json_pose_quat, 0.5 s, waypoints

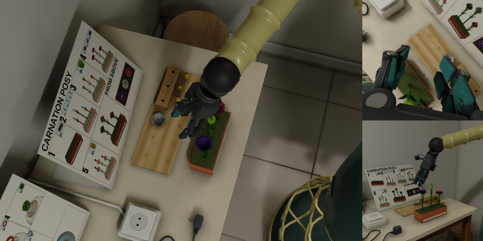R 640 -13 215, 34 25 -91, 59 -81 0, 56. Base. Camera 451 449 1382, 16 -37 -92, -95 -30 -4
{"arm": {"position": [0.640, -0.013, 0.215], "rotation": [0.068, -0.928, -0.303, -0.206], "gripper": 0.056}, "base": [0.000, 0.000, 0.000]}

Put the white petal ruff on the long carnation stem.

{"arm": {"position": [0.749, -0.081, 0.100], "rotation": [0.102, -0.856, -0.469, -0.192]}}
